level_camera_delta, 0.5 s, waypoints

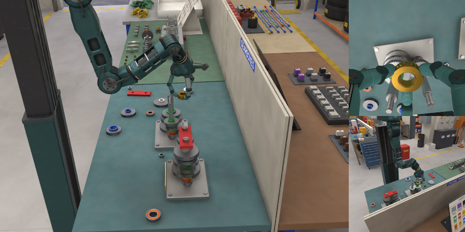R 12 701 1397, 1 100 0, -61 0 -79, 42, tips 0 -28 152, 25 15 152, -25 15 152. Base. Camera 914, -2 50 87, 100 4 0

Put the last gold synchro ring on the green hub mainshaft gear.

R447459538500496501485t500514494i482489491m519489491 B500500500
